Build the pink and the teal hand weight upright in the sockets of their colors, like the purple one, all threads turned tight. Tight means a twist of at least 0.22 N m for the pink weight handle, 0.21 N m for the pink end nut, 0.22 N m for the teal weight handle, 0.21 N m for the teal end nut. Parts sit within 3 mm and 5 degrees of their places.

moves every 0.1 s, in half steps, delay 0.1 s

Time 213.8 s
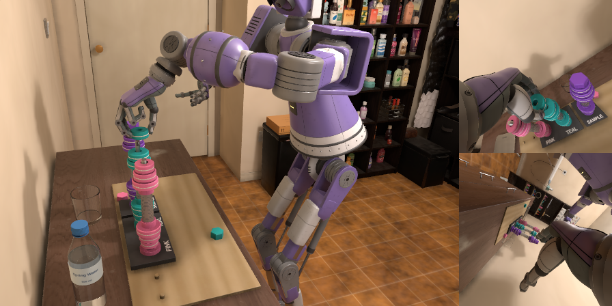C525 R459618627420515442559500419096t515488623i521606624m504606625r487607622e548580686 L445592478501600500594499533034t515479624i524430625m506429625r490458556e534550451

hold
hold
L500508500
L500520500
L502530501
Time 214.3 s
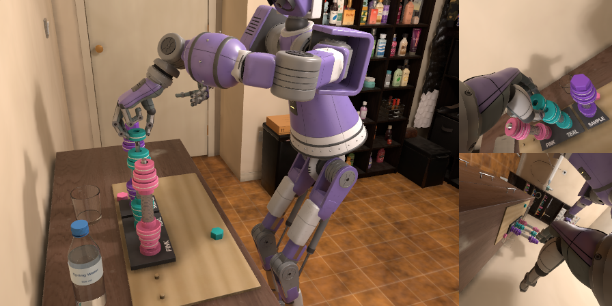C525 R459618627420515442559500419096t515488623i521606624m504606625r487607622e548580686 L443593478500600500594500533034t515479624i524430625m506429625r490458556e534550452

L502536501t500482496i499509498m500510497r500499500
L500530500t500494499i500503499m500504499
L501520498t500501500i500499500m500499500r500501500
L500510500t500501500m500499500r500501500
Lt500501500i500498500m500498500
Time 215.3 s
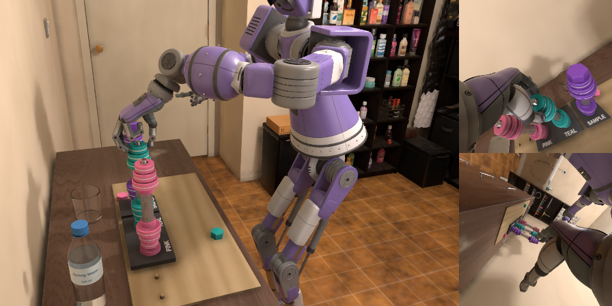C525 R459618627420515442559500419096t515488623i521606624m504606625r487607622e548580686 L443602478500600500594500533046t515484624i524424625m506423626r490458557e534554451

Lr500501505
L500486500
L500470500r500500502
L500462500
L500466500
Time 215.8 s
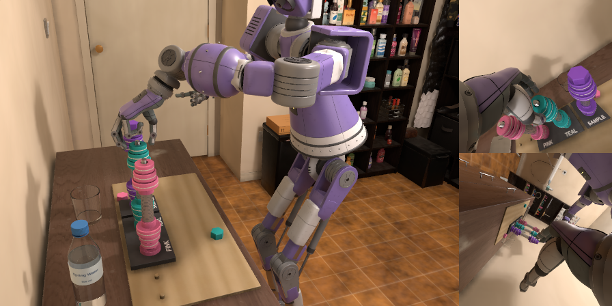C525 R459618627420515442559500419096t515488623i521606624m504606625r487607622e548580686 L443599478500600500594500533053t514487624i524420625m506420626r490460565e534552451

L500478500
hold
hold
L500500500
Lt501501500i499497500m500503499
Lt501508501i497490501m499517491
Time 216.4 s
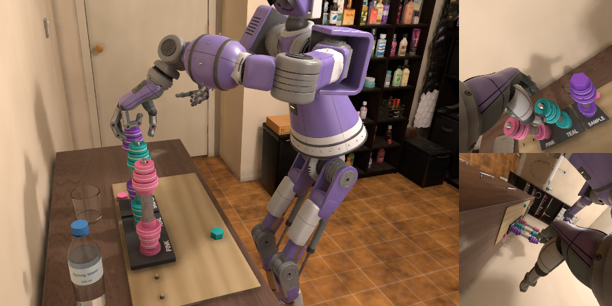C525 R459618627420515442559500419096t515488623i521606624m504606625r487607622e548580686 L443594478500600500594500533053t514487624i524420625m506420626r490460566e534551452

Lt500517500i494482500m499529475
Lt500521499i494481499m500530459
Lt500517498i494486498m501519464
hold
Li498497499
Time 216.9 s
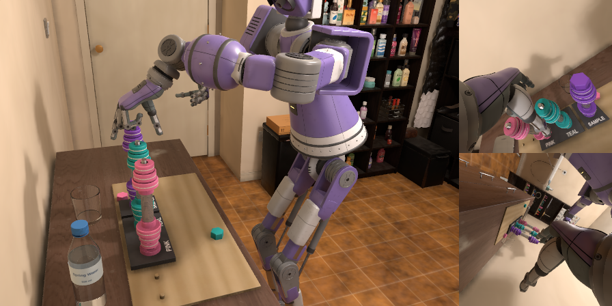C525 R459618627420515442559500419096t515488623i521606624m504606625r487607622e548580686 L443594478500600500594500533069t515509624i517397625m505455585r490460566e534551452

Lm500500495
Lm500499495
Lt500497501i500501500
L495494511t500489502i500506502
L486486532500496500500t500484501i500511501e476486515
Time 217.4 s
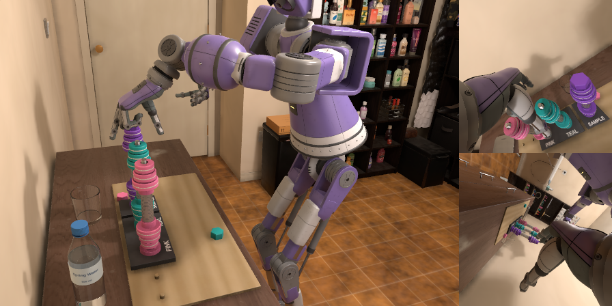C525 R459618627420515442559500419096t515488623i521606624m504606625r487607622e548580686 L443594478500600500594500534070t515511623i515395624m506456574r490460566e534551452

L476482558500492500500i500515501e454480529
L467480582500488500500t500491499i500512500e437480544
L461486594500486500500t500490500i500511500e426484557
L458494599500484500500i500512500e424488567
L455516593500482500500t500493500i500505500e424500574
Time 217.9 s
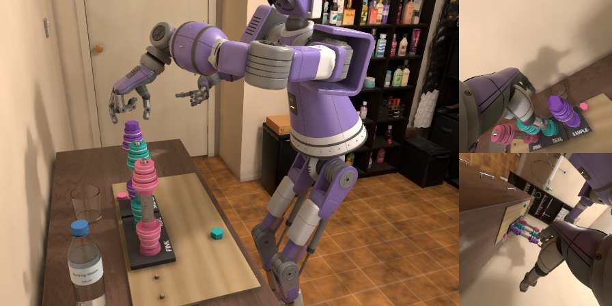C525 R459618627420515442559500419096t515488623i521606624m504606625r487607622e548580686 L435590498500600500590500543040t515491624i515415625m506456574r490460566e521546461

L453534582500484500500i500505500e433512575
L452562569500484500500t500497500i500503500e438528574
L455580549499482502500t500502500i500501500e451540566
L465596534500482500500t500494499i500507499r500500499e464550558
L472600527500482500500t500498500i500501500r499500500e471552555
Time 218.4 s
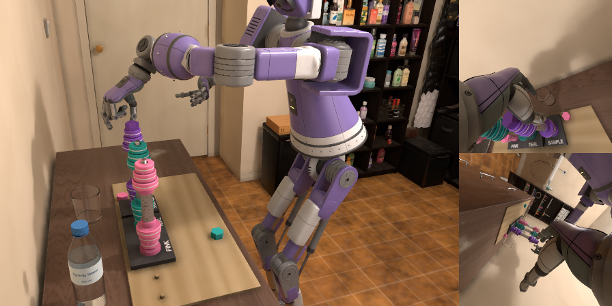C525 R459618627420515442559500419096t515488623i521606624m504606625r487607622e548580686 L423605516501600500582499557033t515486624i515422625m506456574r490460566e503551480

L477602521501482503500t500493499i500507499r500500499e478554550
L482608517499482502500t500501500i500498500r500500501
L488604511499484502500
L494608506499484502500
L499606497501484503500
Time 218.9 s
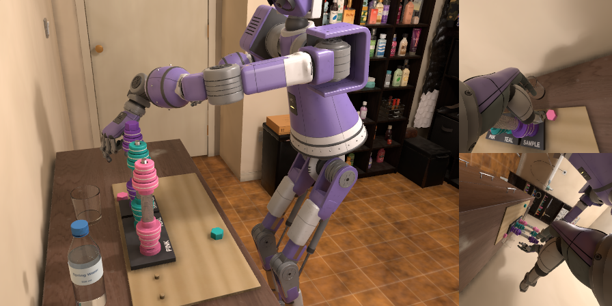C525 R459618627420515442559500419096t515488623i521606624m504606625r487607622e548580686 L418630521501600500573500569028t515483624i515424625m506456574r490460566e497567495

L506602487500486500500e504552534
L509584479500488500500e504540522
L509560479499492502500
L507534483499496502500
L503512492
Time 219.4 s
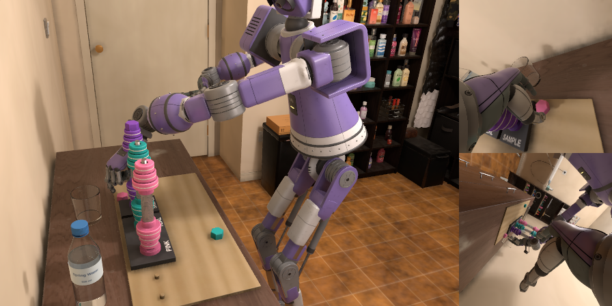C525 R459618627420515442559500419096t515488623i521606624m504606625r487607622e548580686 L419656517500600500564500577029t515484624i515423625m506456574r490460566e498580503

hold
hold
L500502500
L500512500
L499524502t500497500i500502500
L499530502t500492500i500507500
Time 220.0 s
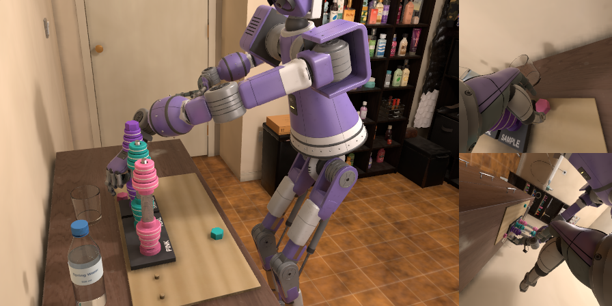C525 R459618627420515442559500419096t515488623i521606624m504606625r487607622e548580686 L419657517500600500563500577029t515484624i515423625m506456574r490460566e498582504

L499528502t500488500i500511500
L500518500t500490500i500511500
Lt500497500i500505500
Lt500496499i501506499m500500499r500500499
L500502500t501488497i502513496m500500497r500500497
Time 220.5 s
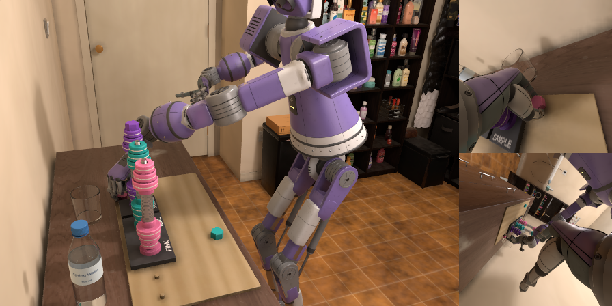C525 R459618627420515442559500419096t515488623i521606624m504606625r487607622e548580686 L419663517500600500563500577018t515476625i515430626m506456574r490460566e499585507

Lt501482495i502518494
Lm500500497r500500497
L500496500t502480495i503519495m500500497r500500497
L501476506i503519495m500500497r500500497
L502450511500498500500m500500497r500500497
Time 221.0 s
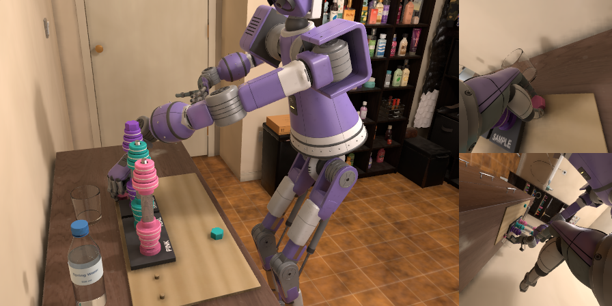C525 R459618627420515442559500419096t515488623i521606624m504606625r487607622e548580686 L419663517500600500563500577016t515475624i515432625m506456570r490460562e499585507

L503422517500496500500
L501402520500494500500m500500497r500499497
L496390517501494498500
L490390508501494498500m500500497r500499498
L487392491500494500500e491440489
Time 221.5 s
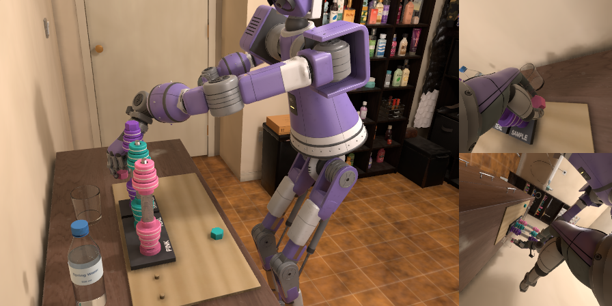C525 R459618627420515442559500419096t515488623i521606624m504606625r487607622e548580686 L419641521500600500561500580016t515474624i516432625m506456565r490459558e497575501

L484398473500494500500m500499498r500499499e494442487
L487408448500494500500e501450474
L493418428501492498500e507456461
L502432415501492498500e516464448
L511442408500494500500e523468441
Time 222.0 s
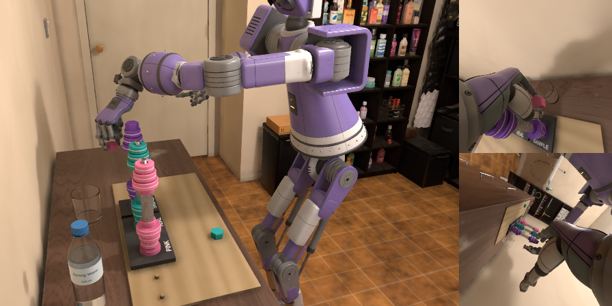C525 R459618627420515442559500419096t515488623i521606624m504606625r487607622e548580686 L416615511500600500555500583016t515474624i516432625m506455563r490458556e496561495

L520450405500494500500
L527456405500494500500
L535462403500492500500
L542460405500492500500
L545462410498494499500e549476437
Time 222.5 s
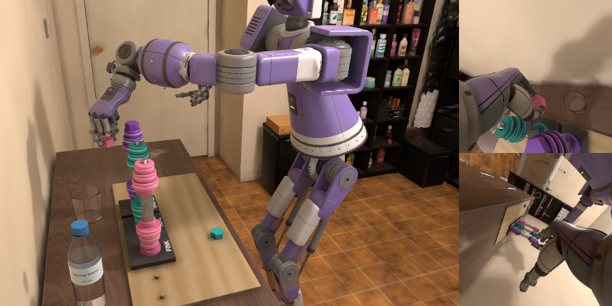C525 R459618627420515442559500419096t515488623i521606624m504606625r487607622e548580686 L422602485500600500550500587016t515474624i516432625m506455563r490458556e505554477

L552462412498494499500e554476440
L559462415500494500500e563482438
L567466422500494500500e566486441
L577482428501494498500e572494442
L579492440501494498500e576502447
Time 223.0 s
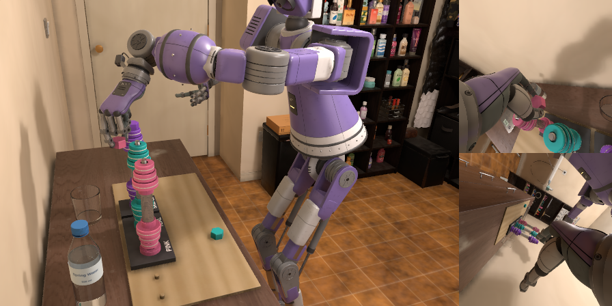C525 R459618627420515442559500419096t515488623i521606624m504606625r487607622e548580686 L436593464500600500546500589016t515474624i516432625m506455563r490458556e521549460

L565506457e562504462
L545520475
L521512490500498500500
hold
L500500500t503481494r500499499
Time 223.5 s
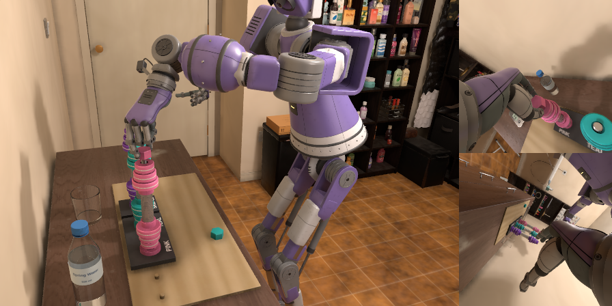C525 R459618627420515442559500419096t515488623i521606624m504606625r487607622e548580686 L452593452500600500542500591016t515474624i516432625m506455563r490458556e535550451

hold
hold
L499502502
L499504502
L499508502
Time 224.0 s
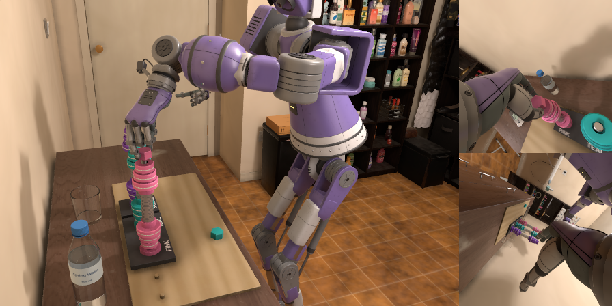C525 R459618627420515442559500419096t515488623i521606624m504606625r487607622e548580686 L453594452500600500542500591016t515474624i516432625m506455563r490457555e535551451

L500512500
hold
L500502500
hold
hold
R501502484500502500500t500505501i500495501m500494500r500495500 L500500500500516500500t503482495i502518494
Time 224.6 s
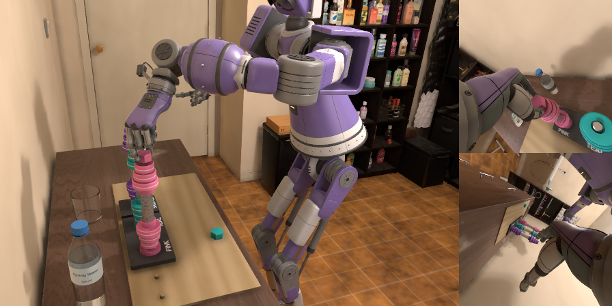C525 R459618627420515442559500419096t515488623i521606624m504606625r487607622e548580686 L452596452500600500542500591016t515474624i515432625m506455563r490457555e535551451

R503506463500506500500t500511501i500489501m500489500r500489500 L502500501500536500500t503483496i502517495
R505510438501508498500t500511501i500488501m500488500r500488500 L502500501500560500500t502484496
R504512421501510498500t500513500i500488500m500488500r500488500 L502500501500582500500i503516496
R504514407501512498500t500503500i500499500m500499500r500494500 L500500500500592500500e557504480
R507516403501514498500t500509500i500496500m500498500r500495500 L500500500502592501500
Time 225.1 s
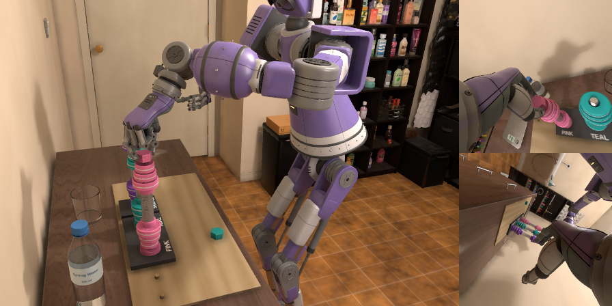C525 R460620617417515446555500416080t515499624i521593626m504595625r488595622e549582685 L452596452500600500570500571016t517475624i515432625m506455563r490457555e544553447

R506516401501514498500t500503500m500496500 L500500500502594501500t500485496i502515496
R506516398501514498500t500506500i500497500m500497500 L501500498500596500500
R506516401501512498500t500499500 L499500497500596500500
R507516399501512498500t500499500i500499500m500498500 L498500499500596500500
R508514397501512498500m500498500 L499500502500598500500
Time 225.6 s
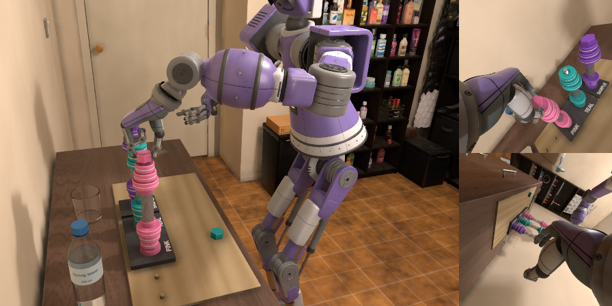C525 R461624592411517457543500410066t515508624i521588626m504589625r488588622e542592681 L453596452501600500600499493016t516474624i515432625m506455563r490457555e549555445

R508508397501512498500 L500500500500598500500e429502527
R511502401501510498500 L500500500502594501500
R512496402500508500500 L500500500500588500500t500488497i501512497
R516486405500506500500 L499500502500552500500t500495499i500505499
R518480401498504499500 L501500503498516499500t500501500i500499500
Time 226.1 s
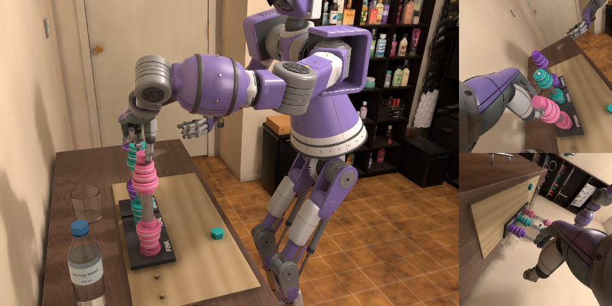C525 R463626562407517469532500405066t515506624i521587626m504587625r488588622e527608669 L452596452500600500552500414016t516475624i515432625m506455563r490457555e530556454

R521476403500504500500 L503500499498490499500t500501500
R521472403 L501500498500472500500t500501500i501498500
R521474403 L499500497500442500500t500502500i500498500
R518480404499496502500 L501500498498412499500t500505500i500495500m500500501r500501501e593498454
R516488405499490502500 L503500499500400500500t500506500i500494500m500501505r500502505
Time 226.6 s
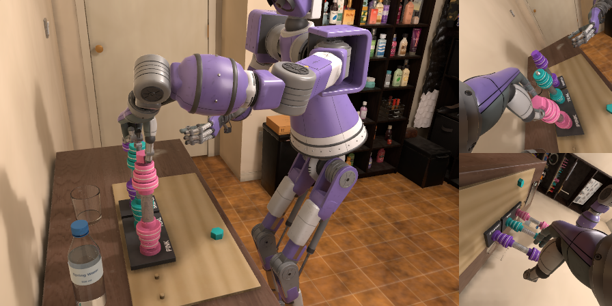C525 R469620536405517472528500404066t515506624i521587626m504587625r488588622e518624645 L452596452501600500563500423020t516477624i515429625m506455563r490457555e534557451

R512494410500486500500 L502500501501402503500t499505500i500495500m500501506r500503506
R509502415498484499500 L499500502499406502500m500500506r500502506
R506508420498480499500 L498498503500408500500m500500506r500501505
R504512418500476500500 L501500503502408501500m500500505r500500504e506482499
R503514413500474500500 L500500500502404501500
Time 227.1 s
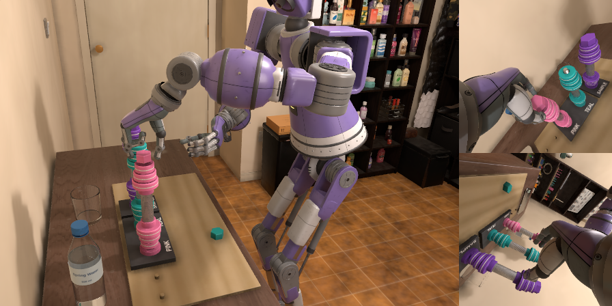C525 R472619511409516461540500408066t515506624i521587626m504587625r488588622e510627624 L453596452501600499600499501029t515483624i515423625m506456570r490460563e550554445

R502516410500472500500 L498500499500398500500m500500502
R501518409500472500500 L498500499500396500500r500500501
R497516407498472499500 L498500499500396500500e428488529
R491516405498474499500 L498500499498394499500
R481516410500478500500 L498500499498394499500
